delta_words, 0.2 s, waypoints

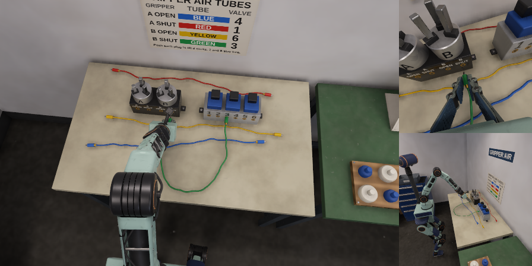R -117 1119 510, 6 80 60, 99 0 -10, 14. Base. Camera 1186, 1 92 38, 100 -1 0

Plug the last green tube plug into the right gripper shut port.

R right 0 tipaway 0 close 13 B500500500
